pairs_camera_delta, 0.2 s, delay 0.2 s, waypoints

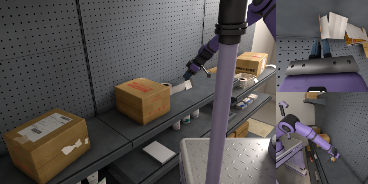R 305 -97 1281, -48 70 52, -32 41 -85, 10. Camera 517, -6 -91 -41

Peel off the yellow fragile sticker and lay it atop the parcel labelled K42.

position x=-1 y=+0 z=-1 rotation rx=+0.0 ry=-0.1 rz=+0.1 grip=+12
